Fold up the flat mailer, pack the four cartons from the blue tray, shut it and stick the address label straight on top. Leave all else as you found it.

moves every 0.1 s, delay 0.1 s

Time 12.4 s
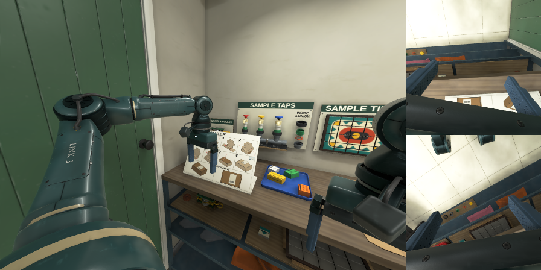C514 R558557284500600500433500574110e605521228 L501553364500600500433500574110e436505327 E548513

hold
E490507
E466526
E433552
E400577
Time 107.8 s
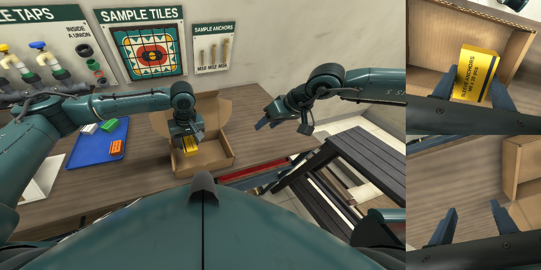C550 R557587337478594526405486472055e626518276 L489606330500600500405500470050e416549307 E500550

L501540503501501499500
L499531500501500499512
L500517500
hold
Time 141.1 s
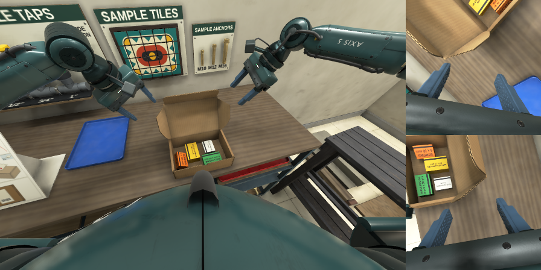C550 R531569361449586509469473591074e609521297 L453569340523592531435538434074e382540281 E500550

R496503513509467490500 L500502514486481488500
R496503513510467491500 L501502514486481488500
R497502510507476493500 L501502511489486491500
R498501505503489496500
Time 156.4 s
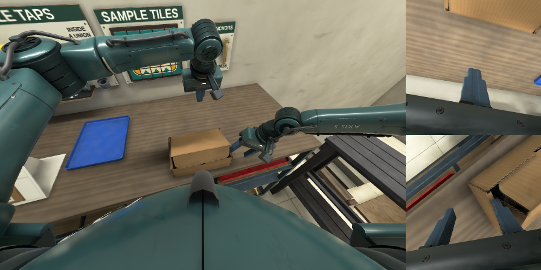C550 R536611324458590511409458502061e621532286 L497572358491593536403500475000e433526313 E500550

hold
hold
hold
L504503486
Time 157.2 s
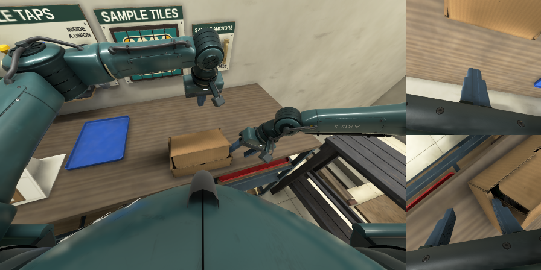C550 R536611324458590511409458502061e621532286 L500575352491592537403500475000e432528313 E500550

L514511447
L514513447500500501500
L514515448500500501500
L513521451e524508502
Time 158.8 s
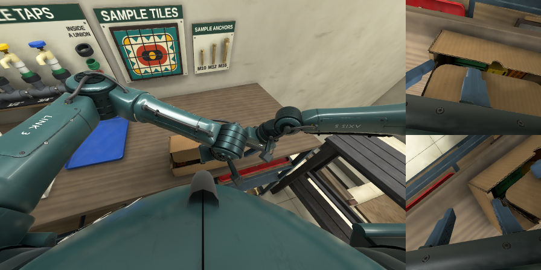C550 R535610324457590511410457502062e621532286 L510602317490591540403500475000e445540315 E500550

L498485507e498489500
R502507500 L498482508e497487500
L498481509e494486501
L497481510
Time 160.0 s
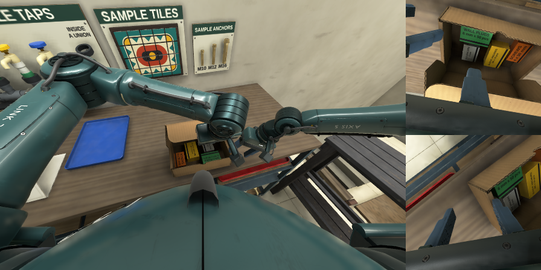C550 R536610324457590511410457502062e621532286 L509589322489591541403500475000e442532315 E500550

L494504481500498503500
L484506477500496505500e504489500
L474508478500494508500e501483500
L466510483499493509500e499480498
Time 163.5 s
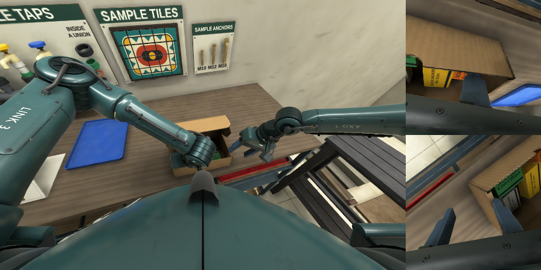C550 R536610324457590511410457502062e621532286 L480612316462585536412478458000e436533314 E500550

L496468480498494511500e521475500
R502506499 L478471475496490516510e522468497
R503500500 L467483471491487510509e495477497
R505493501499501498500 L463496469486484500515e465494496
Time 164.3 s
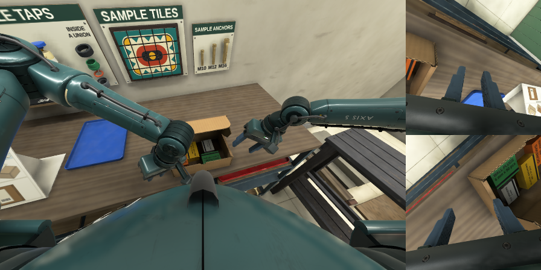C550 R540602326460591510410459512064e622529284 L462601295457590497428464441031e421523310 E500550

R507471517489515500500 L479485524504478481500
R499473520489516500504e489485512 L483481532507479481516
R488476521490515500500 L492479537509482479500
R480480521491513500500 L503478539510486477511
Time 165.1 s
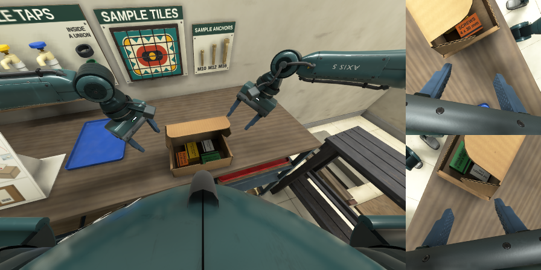C550 R532584342462592500423468556068e612520294 L459585322522597510457519412070e382525281 E500550

R491495506 L508490516505497489500e495501493
L503497505502499496500
hold
hold
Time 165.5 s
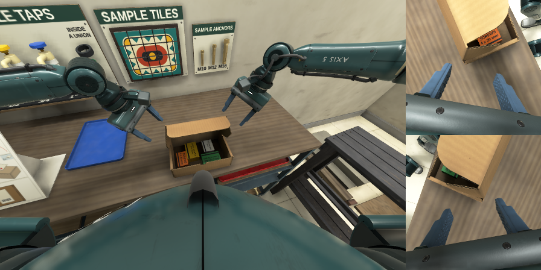C550 R528582344462593499426470560071e607519297 L462582328534592518463531412070e380526278 E500550

L500501500
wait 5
R501500501
hold
hold
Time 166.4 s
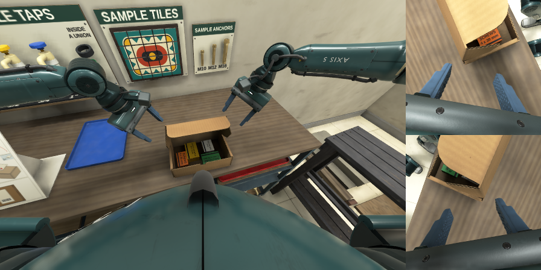C550 R529582344462592499426470560071e607519297 L462582328534592518463530412070e380526278 E500550

hold
R494506499500500500497 L508505502
R488511497 L516510504500500500496
R484513497500500500497 L519513504
R485511497500500500491 L518512504500500500492
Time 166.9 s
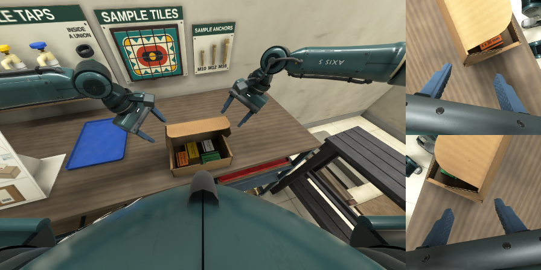C550 R526584344462592499426470560068e606519299 L465584329534592518463530412067e382526281 E500550

R486508496 L516508503
R489504495500500500494 L513504501500500500494
R492502494 L510502498
R494503493 L508503496
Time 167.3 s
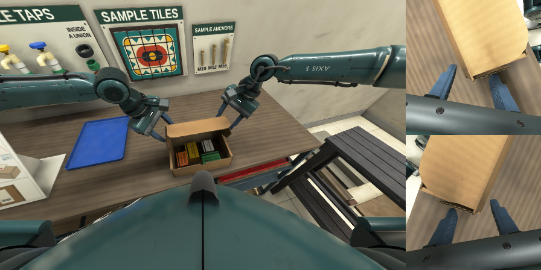C550 R521588342462593499425470560053e603520301 L471588330534593517463530412053e387527287 E500550

R497506491e501499499 L506506493
R500509490e502498498 L505509491
R501511490 L504512490
R502514490 L503514490
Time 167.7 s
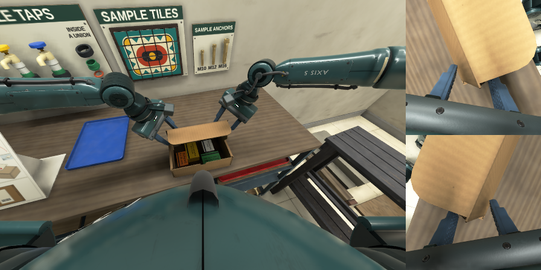C550 R519590338462593499425470559053e603520301 L474590328534593518463530412053e388528288 E500550

R502516491 L502516491e501504501
R502517492 L502516492e500504501
R501515494 L502514494e502505502
R501512496 L501513496
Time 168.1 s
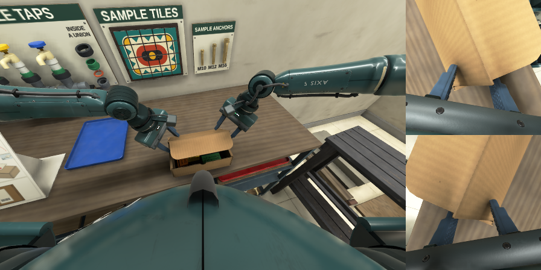C550 R520596335462593499426470560053e604522300 L475596324534593518463530412053e388529289 E500550

R500508498 L501509498
R500503500500500500497
R499501500500500500508 L500501500500500500497
L500501500500500500508
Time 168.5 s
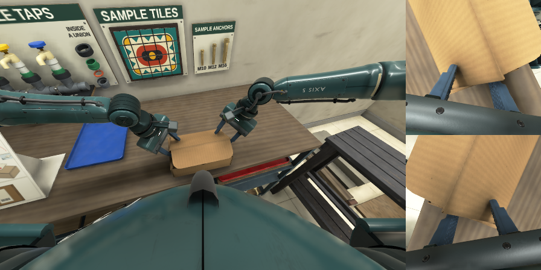C550 R521599334462592499426470559051e604523301 L475599323534592518463530412053e388531289 E500550

R500500500 L500501500500500500490
hold
hold
L500501500499500500508
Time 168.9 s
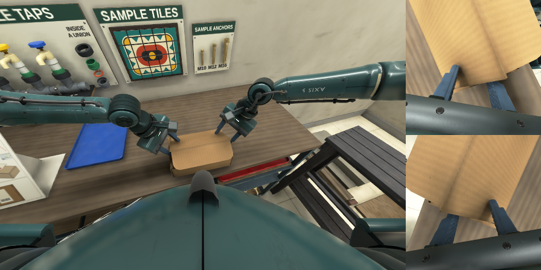C550 R521599333462593499425470559051e604523300 L476599323534592518463531412044e388531289 E500550

hold
L500500500
hold
hold
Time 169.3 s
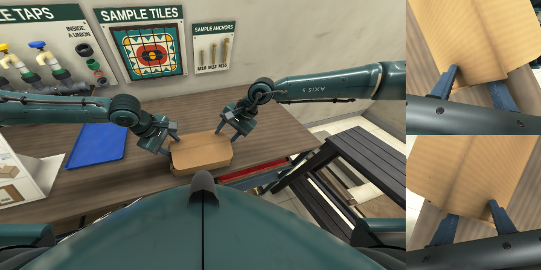C550 R521599334462593499425470559051e604523300 L475599323534592517463530412052e388531289 E500550

R499502501503500501500 L494490497
R499502501507500501503 L488479493500500500489
R500502501509501501500 L488469484
R500502501509500501500 L495465477501502501479
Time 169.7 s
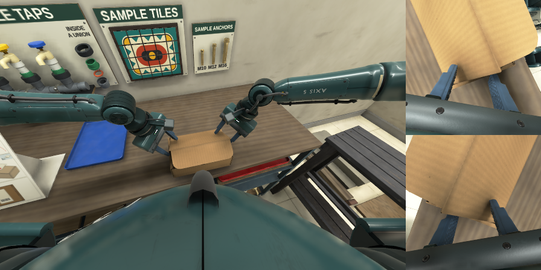C550 R520600334461592504426467558054e605523300 L473595321534592517463530412048e386529286 E500550

R500503501508500501500 L508471474502510507500
R499502501508500501500 L519481476504518513486e525475525
R499503501508500502500 L526492482505524516500e541474537
R500502501508500502503 L528499487505526517492
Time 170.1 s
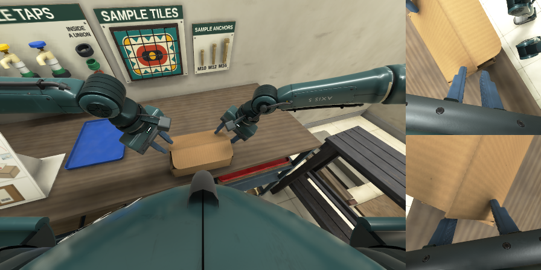C550 R520600334460590515426459553055e607522299 L476583311528595516449529419019e388522287 E500550

R500502501508500501500 L529502489505527518500
R499502501508500501500e503499498 L530502490505527518495
R499504501507500503500 L530502490505526518500
R500506500505500504500 L528505491505525516495
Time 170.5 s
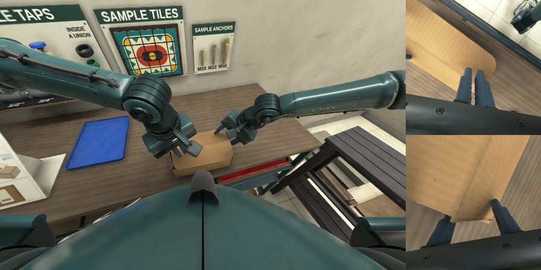C550 R520602335458587526427451548058e608522298 L488584306508598516416516448003e410514303 E500550

R500509499502500503500 L521513493504519512500
R500510500 L513520496503512507500
R500510500 L506516498501505503500
L502507500500502501500
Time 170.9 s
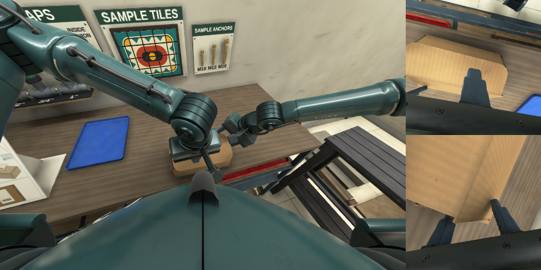C550 R520603335454584530430445545057e610525297 L497589304495598522404501474000e431512310 E500550

R500509500500500500503
R500509500500500500503
R500509500499500500503
hold
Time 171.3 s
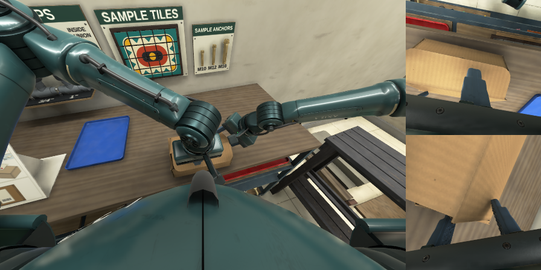C550 R520603335454584530430445545057e610525297 L498590303494597522403500475000e432513311 E500550

hold
hold
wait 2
L500500502
hold
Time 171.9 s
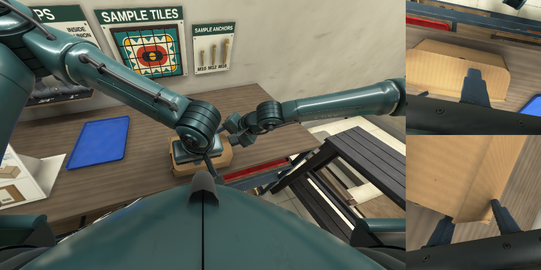C550 R520603335454584529429445545058e610525297 L498590303494597522403500475000e432513311 E500550

L500500502
hold
hold
R501509502500500500500 L499514504
R501509505 L499526506500499500500e504512504
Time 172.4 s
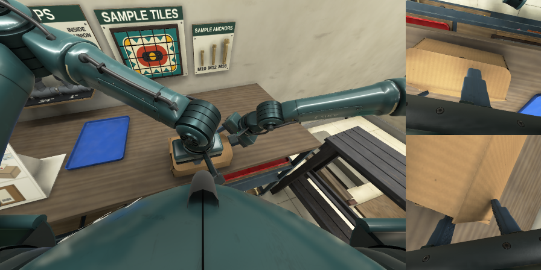C550 R520603335454584529429445545058e610525297 L498590304494597522403500475000e432513311 E500550

L499524507
L499513508
L498509509
L498508510
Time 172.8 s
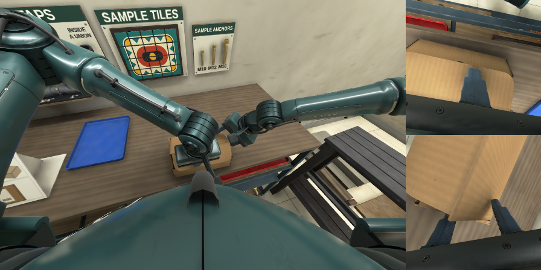C550 R520603335454584529429446545058e609524297 L497598306494597522403500474000e433518312 E500550

L497507510
R501509505501500500500 L497506511
L497505511
R501509504501500500497 L498504511
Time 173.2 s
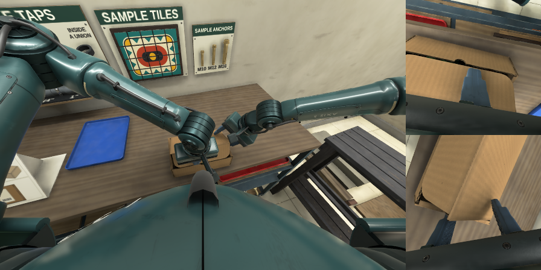C550 R520603335454584528429446545058e609524297 L496601310494597522403500475000e431519312 E500550

R501510502500498498500 L499502509
R501511501498497497496 L499501506
R501511501497496495500 L499503503
R501510501497496494497 L500506501
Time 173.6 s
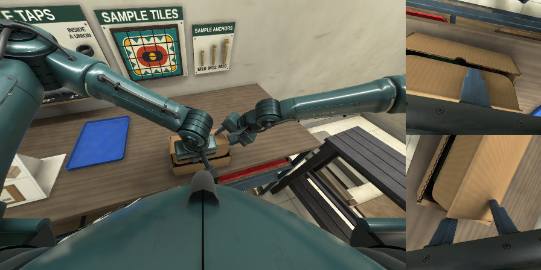C550 R520603336455585527427448545052e608523298 L495602312494597521403500475000e430520312 E500550

R500506501497496493500e487492508 L501506500
R501501501497496492511e485488508 L501504499
R502500499496495485500 L501502496
R504501497495493478512 L501500493
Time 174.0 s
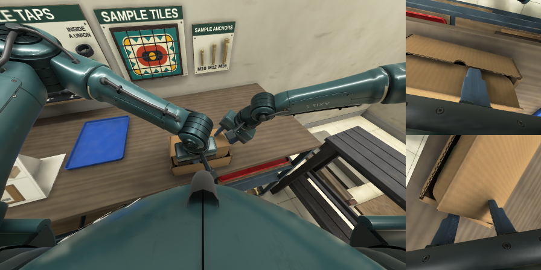C550 R520603335462590520421457543052e604519300 L496604311494597521403500474000e431521312 E500550

R503502496494492477500 L500497490
R503504497493493479500 L498492489
R503507497493495481500 L493485488
R502508498493497484500 L488479489e487484494
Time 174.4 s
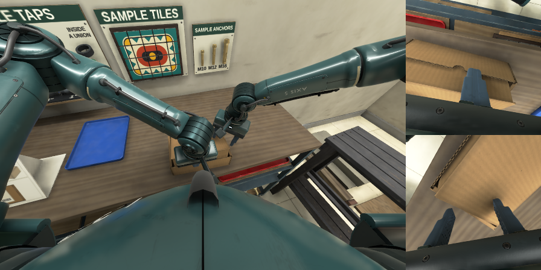C550 R522604335490599511408486537064e590514306 L496603308494597522403500475000e432520312 E500550

R502509498494499487500 L483476489e482481491
R501509499496500490500 L481476490e479481489
R501509499497500492500 L480478491
R501508500498500494500 L482482493
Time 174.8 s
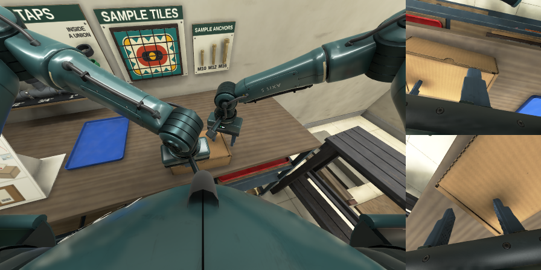C550 R522607334508600504406507535064e579514310 L489593303494597522403500474000e424513308 E500550

L489490496
R501507499
hold
hold
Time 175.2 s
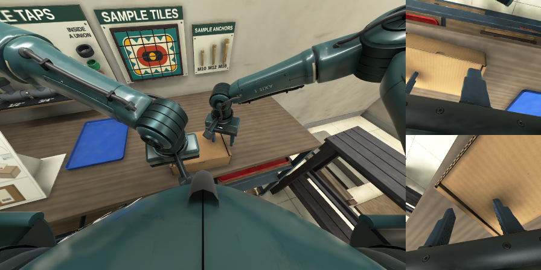C550 R522607334512599503407511535063e576515311 L484588301494597522403500475000e418510306 E500550

R500494499
R499482499498503500500
R500471500496514506497
R503470499493526512496e528491489
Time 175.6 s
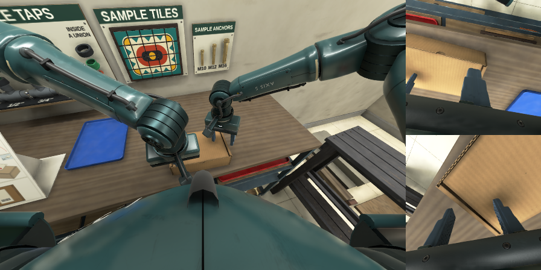C550 R522604334512599502407511536064e577513310 L484588301494597522403500474000e419510305 E500550

R507477501491534516500e536498487
R508485502490537518497e539506486 L500500500
R511488504489538519500e543511483
R513487505489538519500
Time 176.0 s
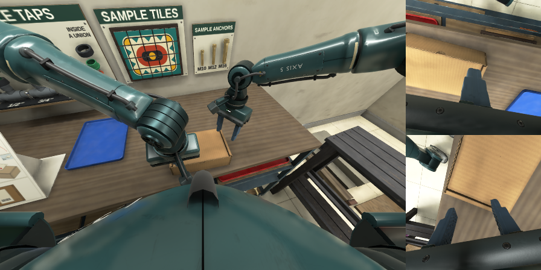C550 R524594334489599489431500573057e591512305 L484588301494597522403500475000e419510305 E500550

R516485507488538518500
R518484509487537517495
R522482511487537517500
R525481511487537518500e535508467
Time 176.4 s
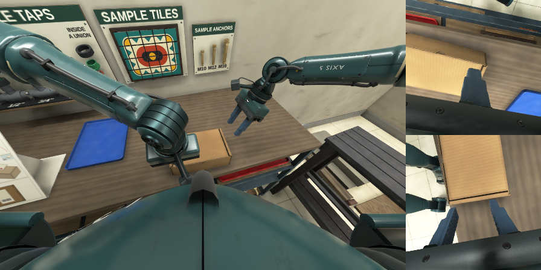C550 R530588337456589488480503598051e609518296 L484588301494597522403500475000e419510305 E500550

R530480511486537518500e533510465
R534479512485536518495e531512463
R538479512485536518500e529513460
R542478511485536519497e526512457
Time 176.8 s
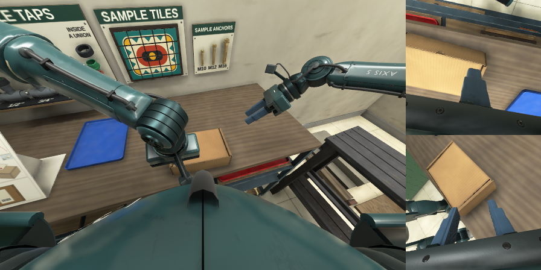C550 R542579342431573502530525592047e623522281 L484588301494597522403500475000e419510305 E500550

R546477509485535520500e523512455
R551477507485534521497
R556477505486534521500
R560477502486534522500
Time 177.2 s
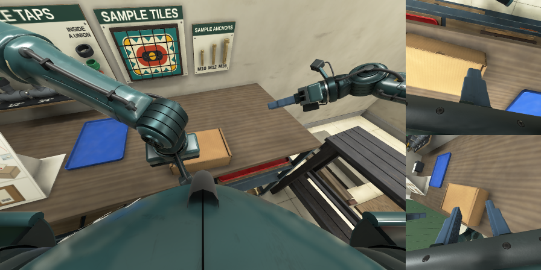C550 R562569347420554527558556558041e634528262 L484588301494597522403500475000e419510305 E500550

R562476497487533523500
R564476494488532523495
R564476490489531523500
R564477486490530522500e495525452
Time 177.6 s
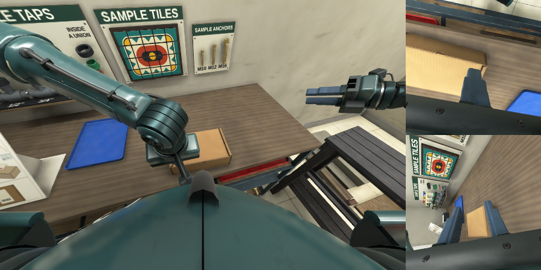C550 R588559346426536557553583516035e638536240 L484588301494597522403500475000e419510305 E500550

R562477483492528522500e493521457
R558479482493525521496e492514464
R549484484494521517500e492510470
R538486487496516513500
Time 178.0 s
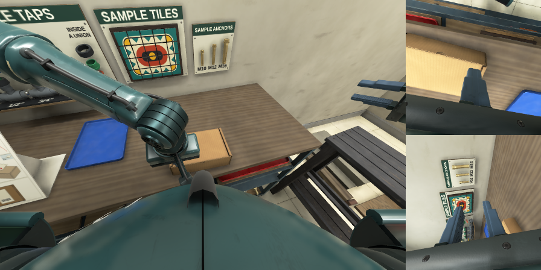C550 R615550340445524580524596488031e635544221 L484588301494597522403500475000e419510305 E500550

R521492493498509507500
hold
R500500501
R499500501500500500500
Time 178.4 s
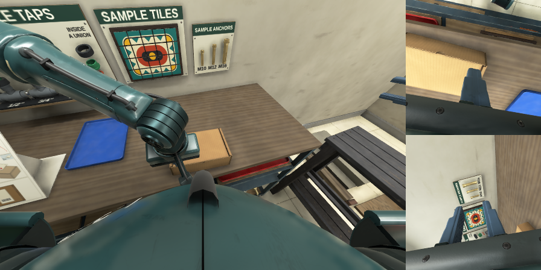C550 R625546336455521587510598482032e634546215 L484588301494597522403500474000e419510305 E500550

R500500500
hold
B499503506
B498507517
B496513530
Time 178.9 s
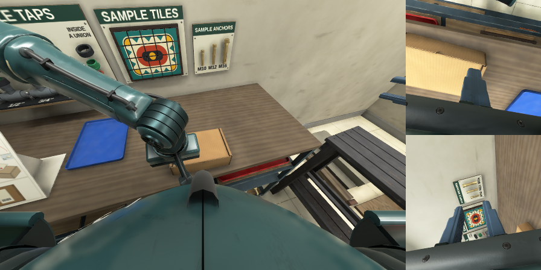C550 R625546336455521587510598482032e633546215 L484588301494597522403500475000e418510305 E500550

B494518541
B492522552
B491526561
B489529569
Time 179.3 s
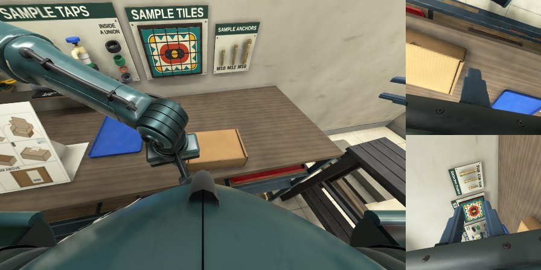C550 R625546336455521587510598482032e633546215 L484588301494597522403500474000e418510305 E500550

B488532574
B488533578
B488533579
B487533579
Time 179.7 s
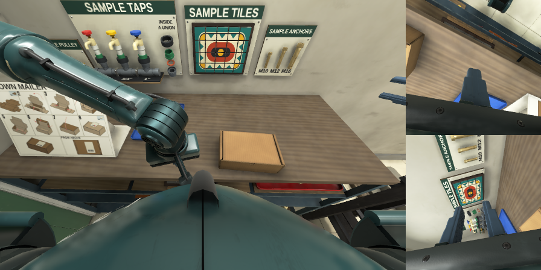C550 R625546336455521587510598482032e634546215 L484588301494597522403500475000e419510305 E500550

B488532577
B489530572
B490528566
B491525558
